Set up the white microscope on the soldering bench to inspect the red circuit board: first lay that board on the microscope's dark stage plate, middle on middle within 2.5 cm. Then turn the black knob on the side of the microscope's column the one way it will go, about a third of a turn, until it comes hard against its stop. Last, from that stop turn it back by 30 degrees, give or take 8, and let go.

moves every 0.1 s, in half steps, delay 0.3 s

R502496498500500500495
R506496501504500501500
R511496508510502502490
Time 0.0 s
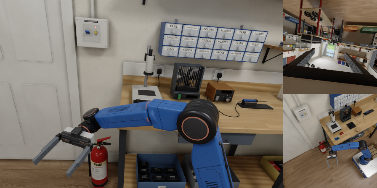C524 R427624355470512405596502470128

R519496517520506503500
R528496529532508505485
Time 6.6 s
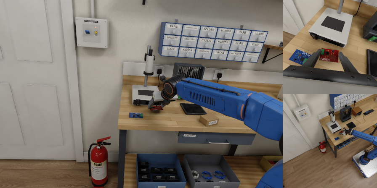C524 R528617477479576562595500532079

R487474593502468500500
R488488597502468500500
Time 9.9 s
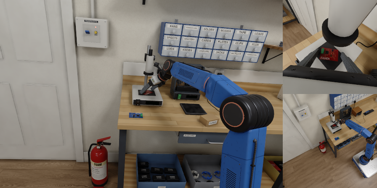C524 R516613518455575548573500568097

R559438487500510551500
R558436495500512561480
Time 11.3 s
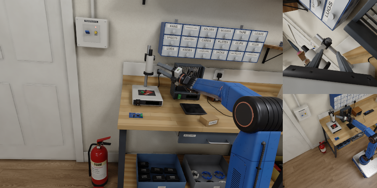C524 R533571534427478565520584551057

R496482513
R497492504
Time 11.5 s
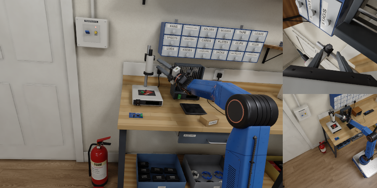C524 R531565542433463564503585552057

hold
hold
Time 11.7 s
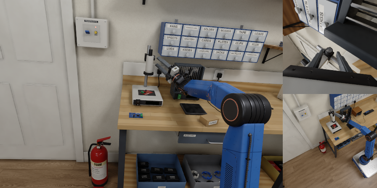C524 R531564544435458564498584554057

R495492503500498502497
R493488507
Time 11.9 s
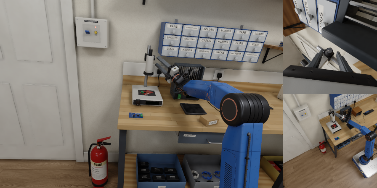C524 R530564544435458564498584554057

R488484514
R483478517500498500500
R481478519
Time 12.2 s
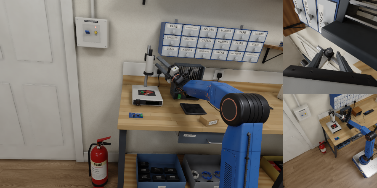C524 R530563545435457563497584554057

R483480517
R488484512
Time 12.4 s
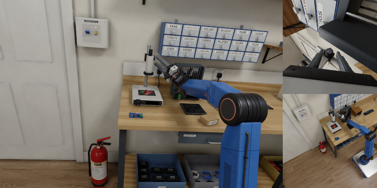C524 R528562547435457563497584554054

R490488511
R495490505
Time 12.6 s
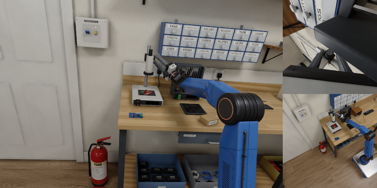C524 R526560549434458563497584553054

hold
hold
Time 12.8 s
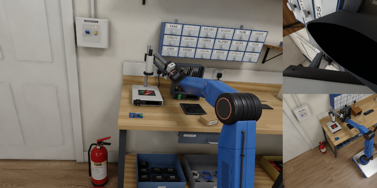C524 R524559550435458563497584554054

R502494498500500500466
hold
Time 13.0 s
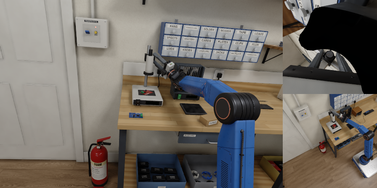C524 R523559551435458563497584553054

hold
hold
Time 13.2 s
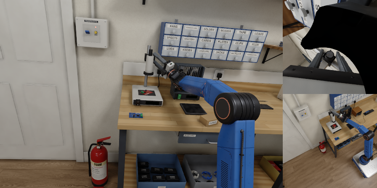C524 R523559551435458563497584553054

hold
hold
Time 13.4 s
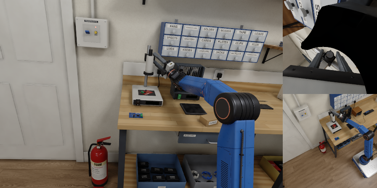C524 R523559551434458563497585553054

hold
hold
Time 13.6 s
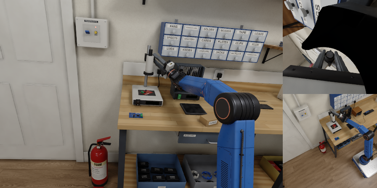C524 R523558551434458563497585553038

R503496496498500502500
R502496498490500500500
R502498498480500501500
R502498498472500499500
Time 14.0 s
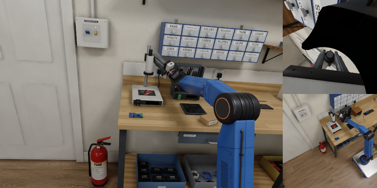C524 R523558551435458563497585553038

R502498498468500499500
R502500498466500498500
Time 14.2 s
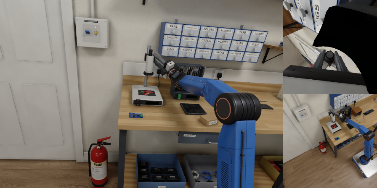C524 R523559551435461565497587549038

R502500498466500498500
R502498498466500498500
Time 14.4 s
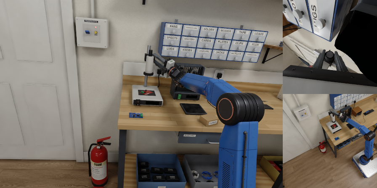C524 R523559552434469569497592539038

R502498498468500497500
R502498498470500497500
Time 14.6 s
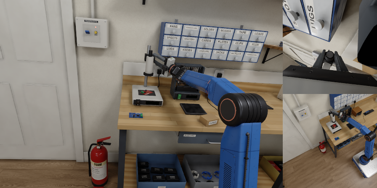C524 R523560552434481573498597523038

R503496496472500497500
R503496496472500499500
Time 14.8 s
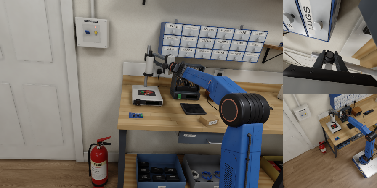C524 R523560552434491574498599511038

R503496496474500500500
R503496496474500500500
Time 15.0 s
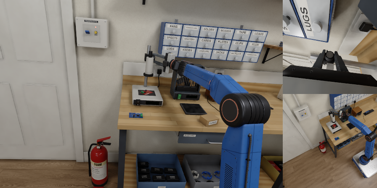C524 R523561552434498575499600502038

R503494496472500499500
R501494496468500499500
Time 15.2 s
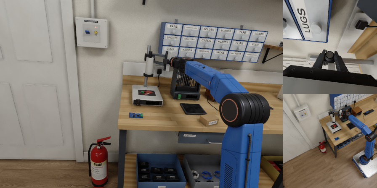C524 R523561552434508575500599489038

R501494496466500498500
R500494498465498500500
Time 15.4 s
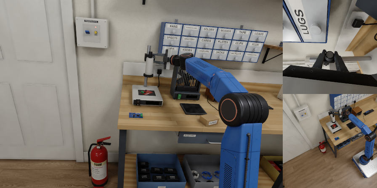C524 R523562552434517573500598478038

R500494498467498501500
R500494498467500501500
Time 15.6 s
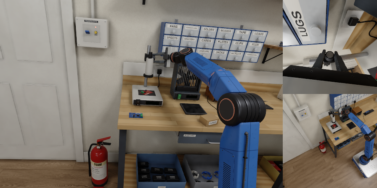C524 R523562552435527571501594465038

R501492496470500499500
R500492498478500500500
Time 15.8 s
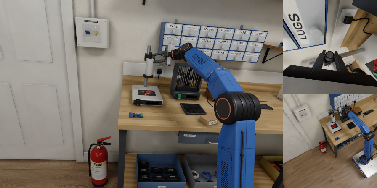C524 R523563552434536566502588453038

R501492496488500500513
R501494494494500501500
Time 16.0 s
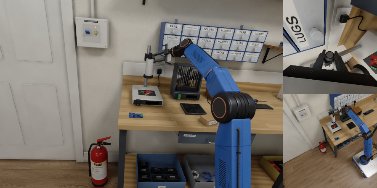C524 R524563551435545561502582443038

hold
hold
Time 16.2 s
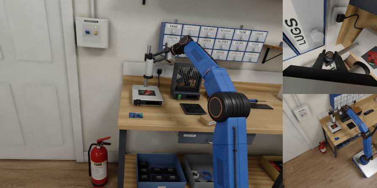C524 R524563551436549559503579438038

R501494496
hold
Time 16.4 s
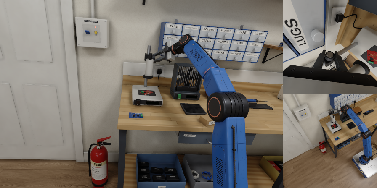C524 R524563551436550558503578437038

R502498500504498501500
R502496498512498500500
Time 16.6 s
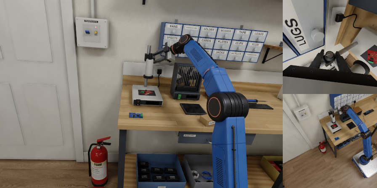C524 R524563551436549559503578437051

R502494498522500502500
R503490496532500501500
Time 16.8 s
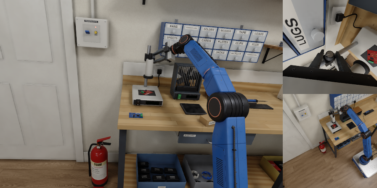C524 R524563551435549559503578438051

R504490499536500502500
R504492499538500502500
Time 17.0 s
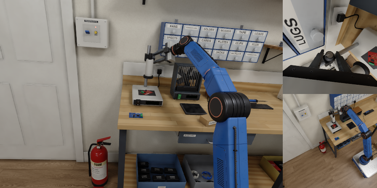C524 R523563551435544562503583444051

R502494498538502502500
R503492496538502502500
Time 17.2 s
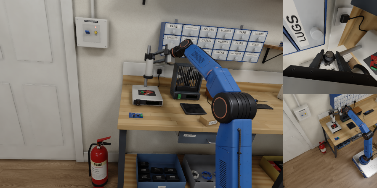C524 R524563551435537566502588452051

R505492497538500502500
R504494499536500500500
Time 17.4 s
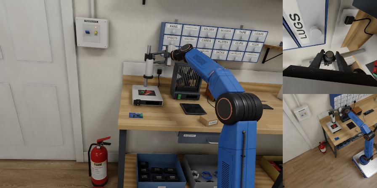C524 R524562551434525571501595468051

R504492499536500500500
R503490496536500502500
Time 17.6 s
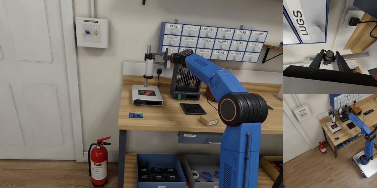C524 R524562551434517574500598478051

R503492496536500502500
R501492496536500502500
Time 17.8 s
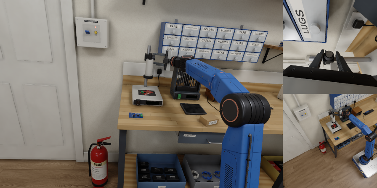C524 R524562551434507575500600491051

R503490496534500502500
R504492499528500501500
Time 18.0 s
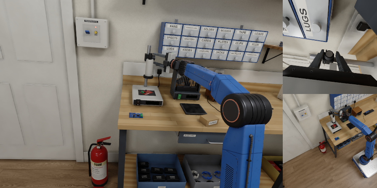C524 R524561551434494575499600507051

R503492496518500501469
R503492496510500502500
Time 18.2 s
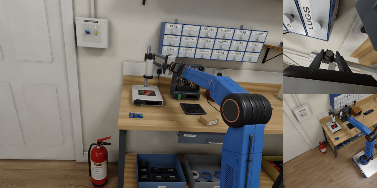C524 R524561551434487574499599517051

hold
hold
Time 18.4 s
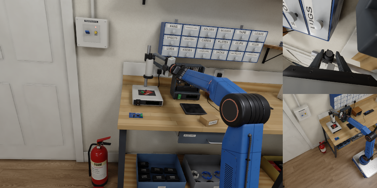C524 R524561551435479573498596526051

hold
hold
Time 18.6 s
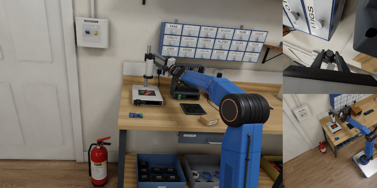C524 R524560551435477572498596528039

hold
R502498500496500499500
R502498500490500500500
R502500500482500499500
R502500500474500500500
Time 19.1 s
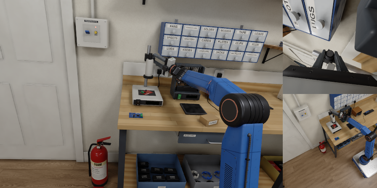C524 R524560551435477572498596528039

R502500500470500499500
R502500498470502499500
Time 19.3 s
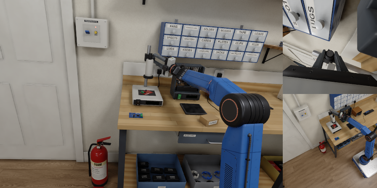C524 R524560551434480573498597525039

R502498498474502498500
R502498498474500498500
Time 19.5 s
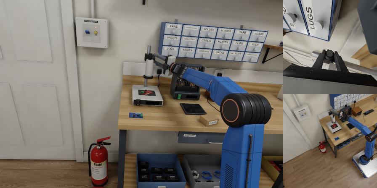C524 R524560551434489574498599513039

R502498500474500498500
R502496500474500500500
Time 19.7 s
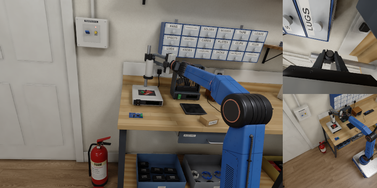C524 R524561551435498576499600502039

R502496498474500500500
R502496498472500499500
